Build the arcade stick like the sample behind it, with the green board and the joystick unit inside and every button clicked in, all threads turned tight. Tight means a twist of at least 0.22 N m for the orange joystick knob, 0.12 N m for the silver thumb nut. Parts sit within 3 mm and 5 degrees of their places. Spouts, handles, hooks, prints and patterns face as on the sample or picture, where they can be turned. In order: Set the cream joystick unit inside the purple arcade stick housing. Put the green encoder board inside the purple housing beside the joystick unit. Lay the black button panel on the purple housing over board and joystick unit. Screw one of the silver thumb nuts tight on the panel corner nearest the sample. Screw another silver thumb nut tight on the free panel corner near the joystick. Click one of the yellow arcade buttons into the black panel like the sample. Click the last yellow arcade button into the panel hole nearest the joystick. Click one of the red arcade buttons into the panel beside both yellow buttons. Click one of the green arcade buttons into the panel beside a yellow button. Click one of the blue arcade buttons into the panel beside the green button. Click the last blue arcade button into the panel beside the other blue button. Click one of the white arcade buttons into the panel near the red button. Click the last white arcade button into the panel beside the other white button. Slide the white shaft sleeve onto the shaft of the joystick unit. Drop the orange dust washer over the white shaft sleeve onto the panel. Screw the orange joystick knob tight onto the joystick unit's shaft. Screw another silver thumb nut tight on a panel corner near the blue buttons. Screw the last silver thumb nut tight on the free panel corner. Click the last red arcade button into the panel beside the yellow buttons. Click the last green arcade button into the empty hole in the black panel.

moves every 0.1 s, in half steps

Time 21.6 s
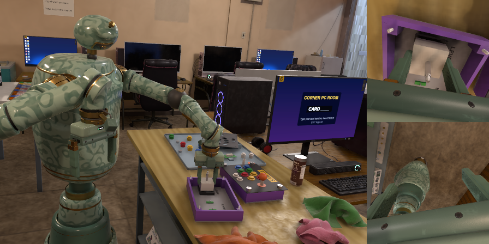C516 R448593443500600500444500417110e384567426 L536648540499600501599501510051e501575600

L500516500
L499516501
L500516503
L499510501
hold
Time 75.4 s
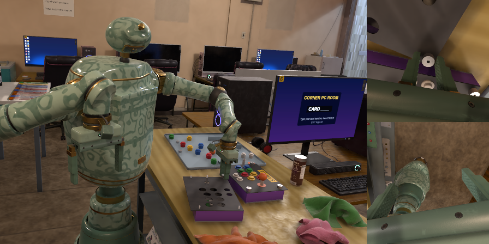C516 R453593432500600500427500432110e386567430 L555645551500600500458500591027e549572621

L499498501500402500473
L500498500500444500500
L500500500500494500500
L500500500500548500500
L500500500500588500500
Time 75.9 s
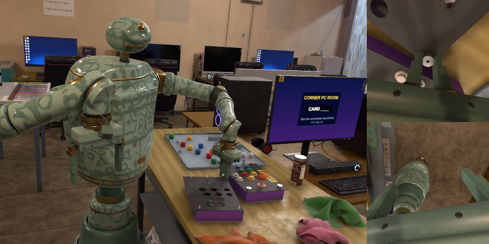C516 R453593432500600500427500432110e386567430 L555644551500600501450500586018e549571620

L500500500500606500500
L500500500500608500500
L500500500500606500500
L500500500500608500500
L500500500499608501500
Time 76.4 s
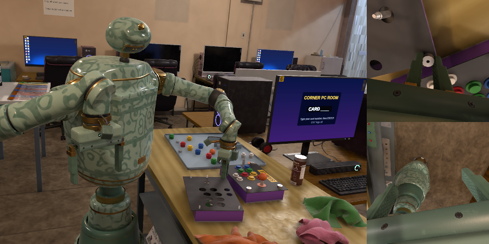C516 R453593432500600500427500432110e386567430 L555644551500600500549500587018e548575621

L499500501500606500500
L499500501500606500500
L499500501499608501500
L500500503499608501500
L501500501499608501500
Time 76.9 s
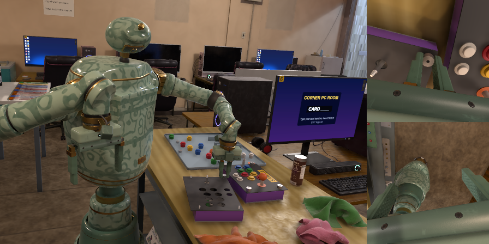C516 R453593432500600500427500432110e386567430 L555644551500600500600500503018e547578622

L501500501500606500500
L501500501500606500500
L501500501500606500500
L501500501500608500500
L501500501500608500500e493520501
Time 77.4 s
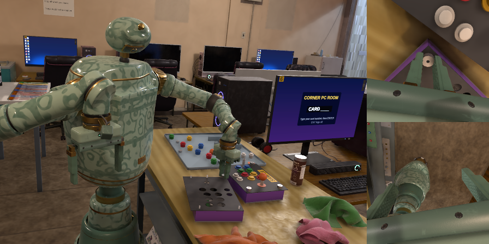C516 R453593432500600500427500432110e386567430 L555644551500600500554500416018e546581622

L501500501500606500500
L501500501500606500500
L503500500500608500500
L503500500500608500500
L503500500500608500500
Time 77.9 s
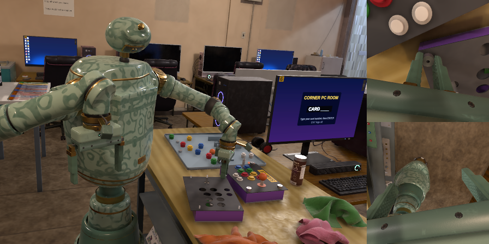C516 R453593432500600500427500432110e386567430 L555645551500600500455500411018e544586622

L503500500500606500500
L503500500500606500500
L503500500500608500500
L501500499500608500500
L501500499500608500500
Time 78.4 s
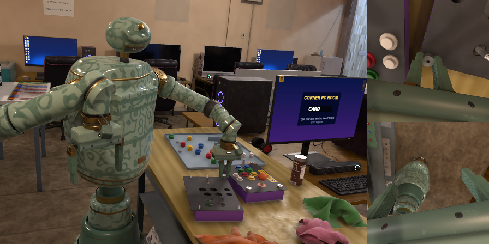C516 R453593432500600500427500432110e386567430 L555645551500600501400500493018e543589622

L501500499499600501500
L501500499500562500500
hold
hold
hold
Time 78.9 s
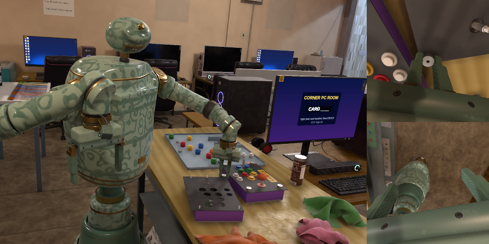C516 R453593432500600500427500432110e386567430 L555645551500600501405500530018e543590622

L501500499500494500510
L501500499500484500500
L500500500500448500500
L497498500500410500500
L499498501500394500500
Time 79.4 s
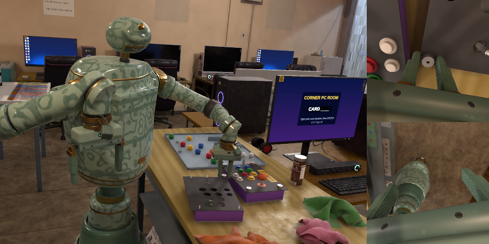C516 R453593432500600500427500432110e386567430 L555645551500600501402500482028e543589622

L500498500500394500500
L500500500500392500500
L500500500500392500500
L500500500500392500500
L500498500500394500500e501496501
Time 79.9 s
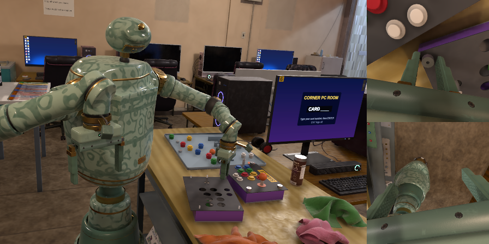C516 R453593432500600500427500432110e386567430 L555645551500600500465500406028e545585622

L499498501500394500500
L499500501500392500500
L500500500500392500500
L500498500500394500500
L500498500500394500500
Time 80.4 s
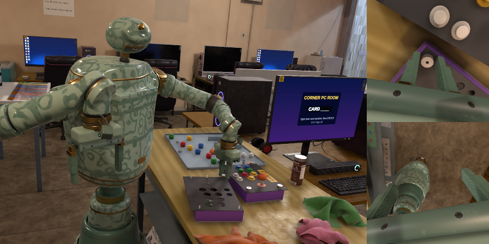C516 R453593432500600500427500432110e386567430 L555644551500600500563500422028e546583622

L497500500501392501500
L500498500501392501500
L500500500500392500500
L500500500500394500500
L499498501500394500500
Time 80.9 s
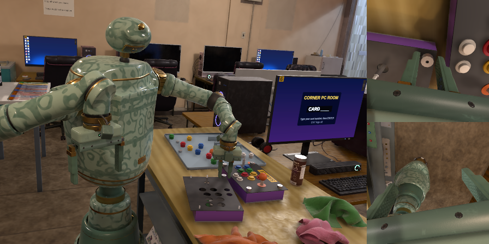C516 R453593432500600500427500432110e386567430 L555645551500600500599500514028e547579622

L499498501500392500500
L500500500500392500500
L500500500500394500500
L500498500500394500500
L499500501499392501500
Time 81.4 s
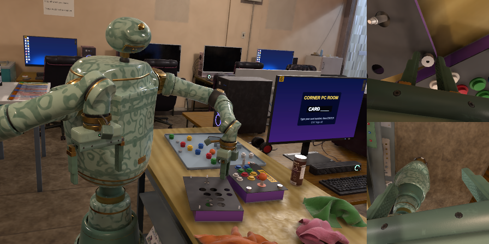C516 R453593432500600500427500432110e386567430 L555645551500600500538500592028e548575621

L499498501500392500500
L499498501500394500500
L500498500500394500500
L500500500500392500500
L499500501500400500472
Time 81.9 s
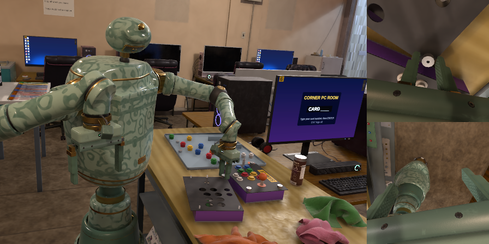C516 R453593432500600500427500432110e386567430 L555645551500600501441500581028e549572620

L500498500500444500500
L500500500500494500500
L500500500500548500500
L500500500500590500500
L500500500500606500500
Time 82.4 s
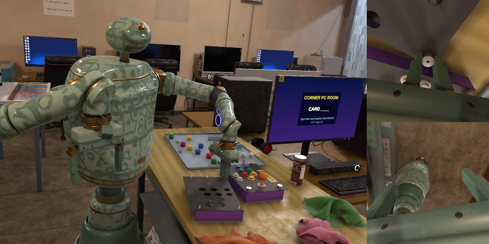C516 R453593432500600500427500432110e386567430 L555645551500600500468500595019e549572621

L500500500500608500500
L500500500500608500500
L500500500500606500500
L499500501500606500500e494520506
L499500501500608500500
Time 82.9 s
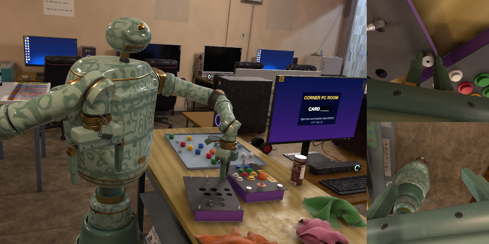C516 R453593432500600500427500432110e386567430 L555645551500600500557500582019e548576621

L499500501499608501500
L499500501500608500500
L500500503500606500500
L500500503500608500500
L501500501500608500500
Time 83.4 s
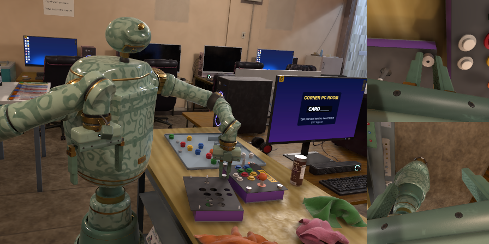C516 R453593432500600500427500432110e386567430 L555645551500600500598500483019e547580622

L501500501500608500500
L501500501500608500500
L501500501500606500500
L501500501500608500500
L501500501500608500500
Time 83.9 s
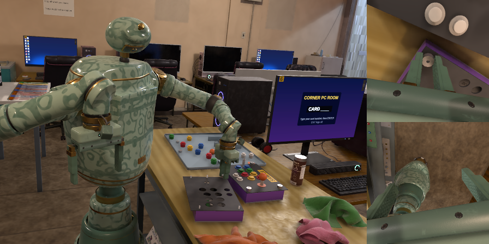C516 R453593432500600500427500432110e386567430 L555645551500600500535500406019e545583622

L501500501500606500500
L501500501500606500500
L503500500500608500500
L503500500500608500500
L503500500500608500500
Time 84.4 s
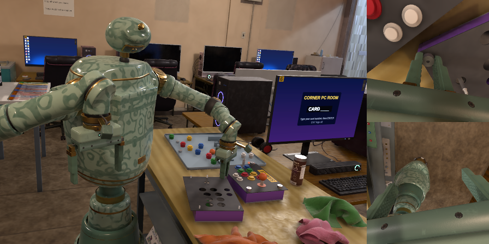C516 R453593432500600500427500432110e386567430 L555645551500600500438500422019e544586622

L503500500500608500500
L503500500500608500500
L501500499500606500500
L501500499500606500500
L501500499500600500500
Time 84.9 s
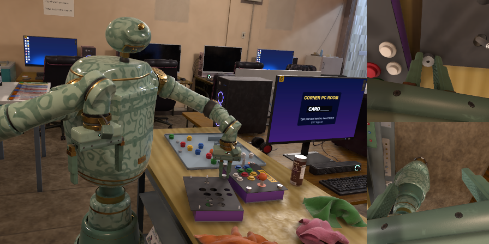C516 R453593432500600500427500432110e386567430 L555645551500600501401500512019e543589622

L501500499500562500500e494514500
hold
hold
L500500500500500500500
hold
L501500499500498500510
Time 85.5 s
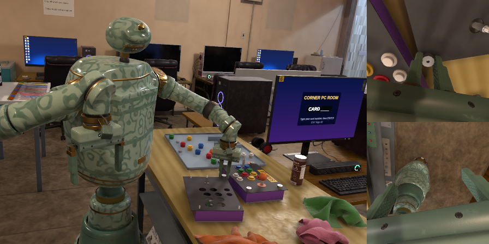C516 R453593432500600500427500432110e386567430 L555645551500600501405500531019e542591622

L500500497500494500509
L499500499500484500500
L500498500500448500500
L500498500500412500500
L499500501500396500500
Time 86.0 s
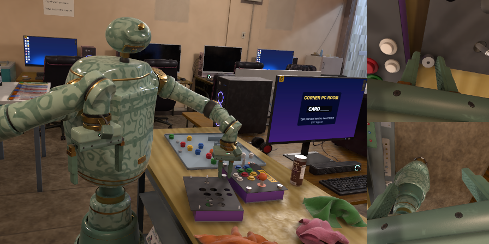C516 R453593432500600500427500432110e386567430 L555645551500600501402500482028e543589622

L499500501500392500500
L500498500500392500500
L500498500500392500500
L500498500500394500500
L499500501500394500500
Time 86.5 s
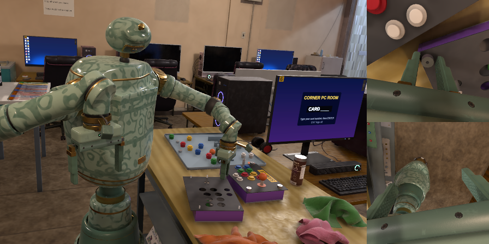C516 R453593432500600500427500432110e386567430 L555645551499600500465500406028e545585622

L499500501500392500500
L500498500500392500500
L500498500500392500500
L500498500501394501500
L499500501501394501500
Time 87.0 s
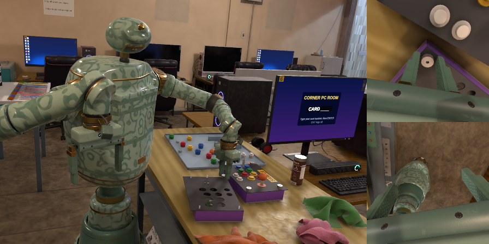C516 R453593432500600500427500432110e386567430 L555645551499600500563500422028e546582622

L500500500500392500500e501494499
L499500501500392500500
L499498501500392500500
L500498500500394500500
L500500500501392501500
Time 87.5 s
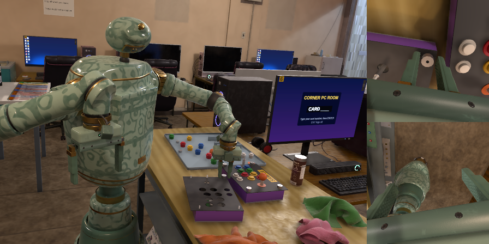C516 R453593432500600500427500432110e386567430 L555645551500600500599500514028e547579622

L500500500501392501500
L500498500500392500500
L497498500500394500500
L499498501500394500500
L500500500500394500500
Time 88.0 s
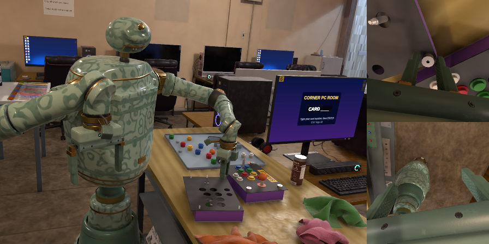C516 R453593432500600500427500432110e386567430 L555645551500600500548500588028e548575621

L500500500500392500500
L499500501500392500500
L499498501500392500500
L500498500500394500500
L500500500501402501472
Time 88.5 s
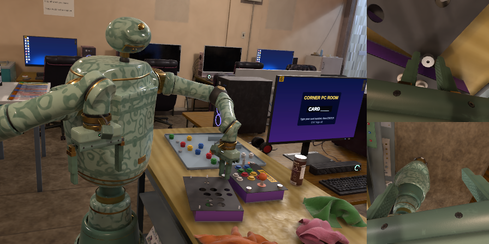C516 R453593432500600500427500432110e386567430 L555645551500600501441499581028e549572620

L500498500500442500500
L500498500500494500500
L500498500500550500500
L500498500499590499500
L500498500500604500500
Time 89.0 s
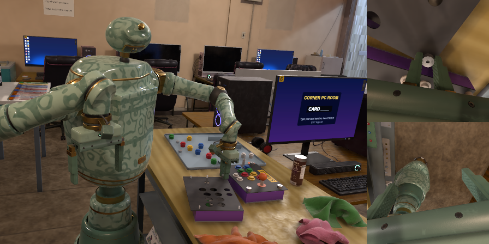C516 R453593432500600500427500432110e386567430 L555645551500600501468499595019e549572620

L500498500499608501500
L500498500499608501500
L500498500499608501500
L500498500499606501500
L500498500499606501500
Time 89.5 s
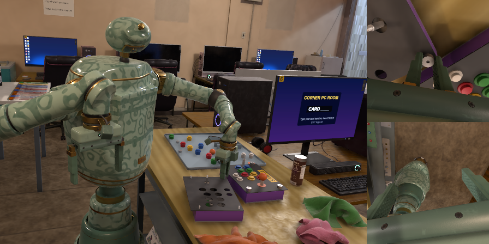C516 R453593432500600500427500432110e386567430 L555645551500600501565499576019e548575621

L500498500499608501500
L500498500499608501500
L500498500497608503500
L500498500498608504500
L500498500500608503500
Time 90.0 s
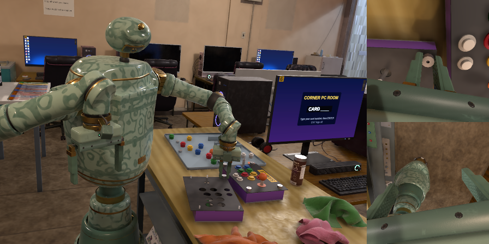C516 R453593432500600500427500432110e386567430 L555645551500600500600500492019e547579622

L500498500500606503500
L500498500500606503500
L500498500500608503500
L500500500501608501500
L500500500500608500500
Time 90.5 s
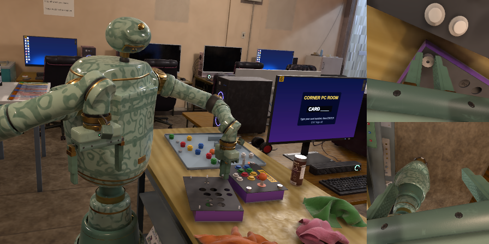C516 R453593432500600500427500432110e386567430 L555645551500600500535500406019e546582622

L500498500501606501500e494518500
L500498500501606501500
L500498500500608500500
L500498500500608500500
L500498500500608500500
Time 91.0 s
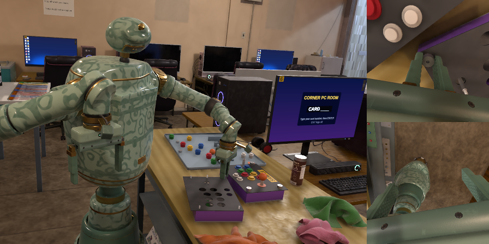C516 R453593432500600500427500432110e386567430 L555645551500600500438500422019e544587622

L500500500500608500500
L500500500500606500500
L500500500500606500500
L500500500500608500500
L500498500500600500500
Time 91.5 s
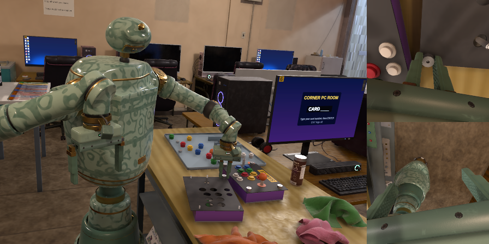C516 R453593432500600500427500432110e386567430 L555645551500600501401500513019e543590622

L500498500500562500500
hold
L500498500500504500500
hold
hold
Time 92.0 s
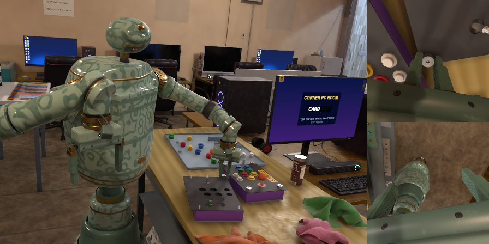C516 R453593432500600500427500432110e386567430 L555645551500600501405499531019e543590622

L500498500500494500510
L500500500500484500508
L500500500500448500500
L499500499500412500500
L500498500500396500500
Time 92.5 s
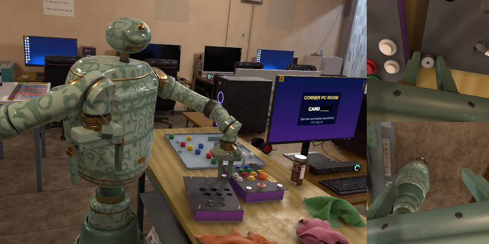C516 R453593432500600500427500432110e386567430 L555645551500600501402500482027e543589622

L499498501500392500500
L499500501500392500500
L499500501500392500500
L500498500500392500500
L500498500500394500500
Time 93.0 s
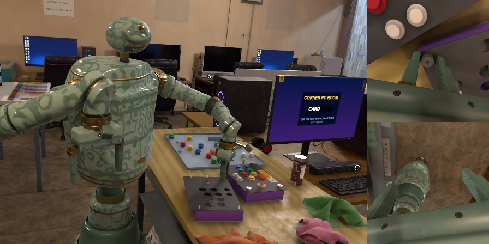C516 R453593432500600500427500432110e386567430 L555645551500600500465500406027e545585622

L500500500501394501500
L499500501501392501500e501494499
L499498501501392499500
L500498500501394499500
L500500500500394500500
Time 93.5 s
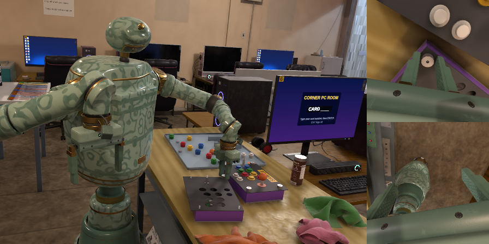C516 R453593432500600500427500432110e386567430 L555645551500600501563501422027e546582622

L500500500500392500500
L500498500500392500500
L499498501500392500500
L499498501500394500500
L500500500500394500500
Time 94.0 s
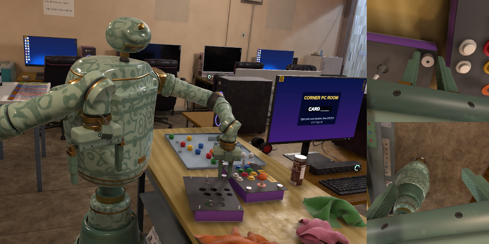C516 R453593432500600500427500432110e386567430 L555645551500600500599500514027e547579622

L500500500500392500500
L500498500500392500500
L499500501500392500500
L500498500500392500500
L499498499500394500500
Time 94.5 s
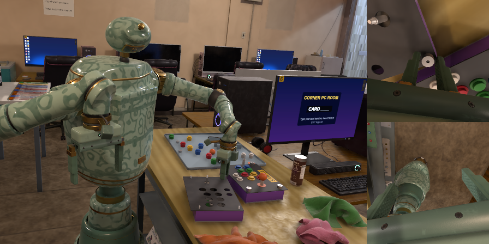C516 R453593432500600500427500432110e386567430 L555645551500600500538500592027e548575621

L499498501500394500500
L499500501500392500500
L499500501500392500500
L500498500500392500500
L500500500500402500473
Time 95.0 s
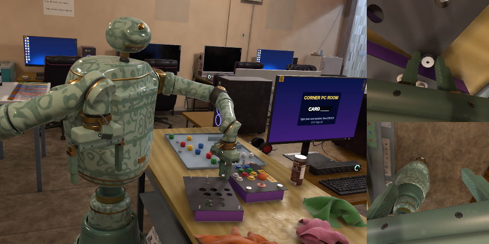C516 R453593432500600500427500432110e386567430 L555645551500600501441499581027e549572620

L500498500500444500500
L500500500500494500500
L500500500500548500500
L500500500499588501500
L500500500499606501500
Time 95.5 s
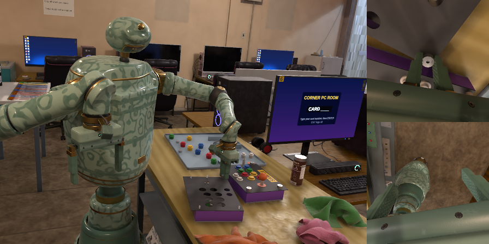C516 R453593432500600500427500432110e386567430 L555645551500600501468499595019e549572620

L500500500499608501500
L500500500499606501500
L500500500499606501500
L500500500499608501500
L500500500499608501500
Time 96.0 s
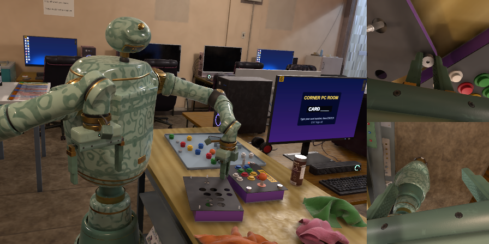C516 R453593432500600500427500432110e386567430 L555645551500600501565499576019e548576621

L500500500499606501500
L500500500499606501500e494520503
L500500500500608503500
L500500500500608503500
L500500500500608503500
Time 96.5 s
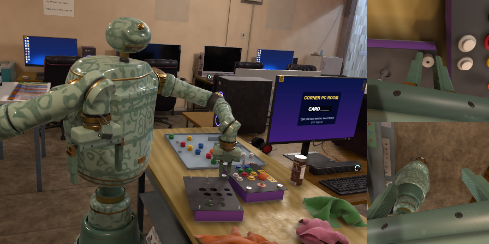C516 R453593432500600500427500432110e386567430 L555645551500600500599500483019e546580622

L500500500500608503500
L500500500500608503500
L500500500501606501500
L500500500500606500500
L500500500500606500500
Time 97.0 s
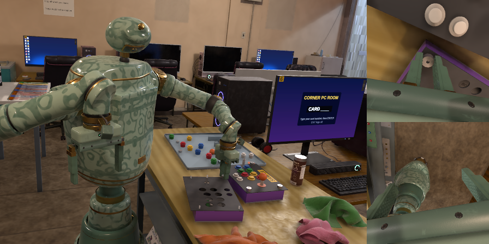C516 R453593432500600500427500432110e386567430 L555645551500600500536500407019e545583622

L500500500500608500500
L500500500500608500500
L500500500500606500500
L500500500500608500500
L500500500500608500500
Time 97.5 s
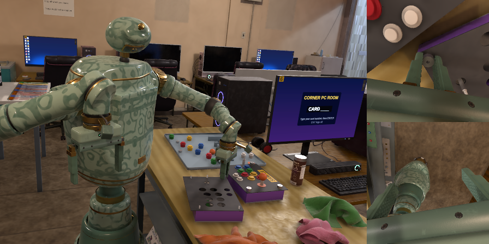C516 R453593432500600500427500432110e386567430 L555645551500600500446500416019e544586622

L500500500500608500500
L500500500500608500500
L500500500500606500500
L500500500500606500500
L500500500500600500500e493518498
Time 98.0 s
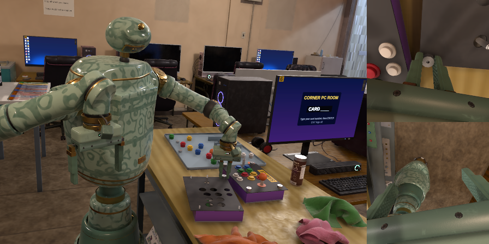C516 R453593432500600500427500432110e386567430 L555645551500600501401500512019e543589622

L500500500500562500500
hold
hold
L500500500500500500500
hold
L500500500500500500510
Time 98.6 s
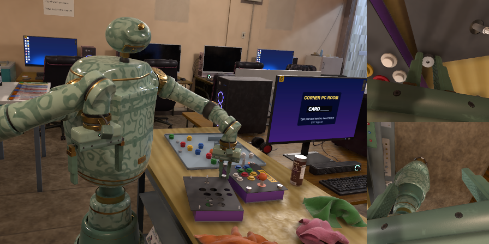C516 R453593432500600500427500432110e386567430 L555645551500600501405500530024e542591622

L500500500500496500509
L500500500500484500500
L500498500500448500500
L499498501500412500500
L499498501500396500500
